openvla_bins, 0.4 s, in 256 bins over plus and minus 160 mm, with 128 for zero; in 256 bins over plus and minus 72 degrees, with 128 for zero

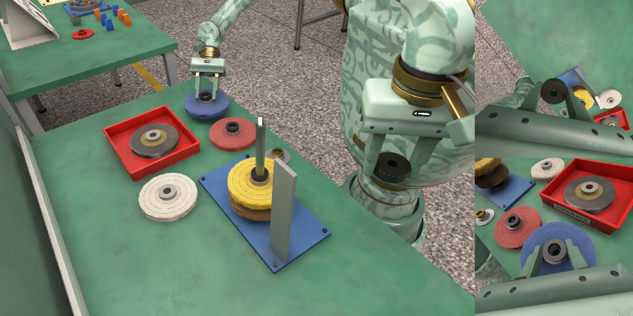R -102 -202 1088, -8 100 -4, -99 -8 13, 45. L 207 11 449, 5 71 70, -99 -8 14, 45. Base. Camera 675, -4 -72 -70

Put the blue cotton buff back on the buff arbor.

138 117 73 127 121 122 81 128 128 128 128 128 128 81 128 128 128
